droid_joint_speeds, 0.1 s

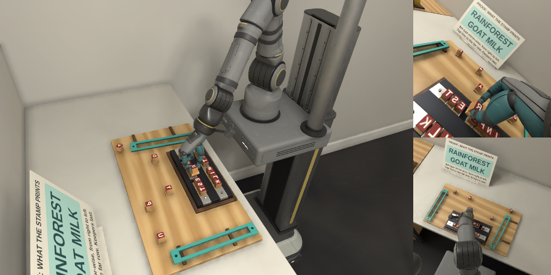R joints -26 7 3 136 123 -11 -95, 391 175 86, -10 13 -99, 100 1 -10, 6, tips 13 26 104, 13 51 105, 6 38 53. Torso joints 581. Base. Camera 655 797 754, -34 -70 -63, -92 40 5

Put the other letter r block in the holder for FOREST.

[0.00, 0.00, 0.00, 0.00, 0.00, 0.00, 0.00, 1.00, 0.000, 0.000, 0.000, 0.000, 0.000, 0.000, 0.000, 0.000, 0.000, 0.000, 0.000, 0.000, 0.00]
